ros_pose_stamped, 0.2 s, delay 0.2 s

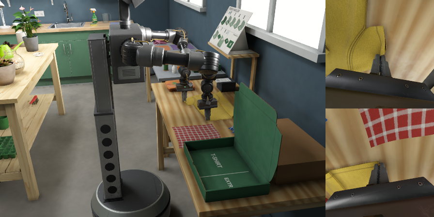R 501 -152 834, 6 0 -100, -100 -1 -6, 4. L 423 157 835, 0 0 -100, -100 0 0, 4. Base. Camera -3 -1778 1658, 13 90 -41, 99 -15 -2
right_pose: {position: {x: 0.5014, y: -0.1523, z: 0.8342}, orientation: {x: -0.709, y: 0.705, z: -0.021, w: 0.019}}
right_gripper: {position: 0.0037}
left_pose: {position: {x: 0.4230, y: 0.1572, z: 0.8345}, orientation: {x: -0.708, y: 0.706, z: 0.002, w: 0.000}}
left_gripper: {position: 0.0039}
base: {forward: 0.0000, left: 0.0000, turn_left: 0.000}

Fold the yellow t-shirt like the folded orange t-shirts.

right_pose: {position: {x: 0.5064, y: -0.1530, z: 0.8320}, orientation: {x: -0.709, y: 0.705, z: -0.019, w: 0.016}}
right_gripper: {position: 0.0057}
left_pose: {position: {x: 0.4291, y: 0.1572, z: 0.8324}, orientation: {x: -0.708, y: 0.706, z: 0.002, w: 0.000}}
left_gripper: {position: 0.0061}
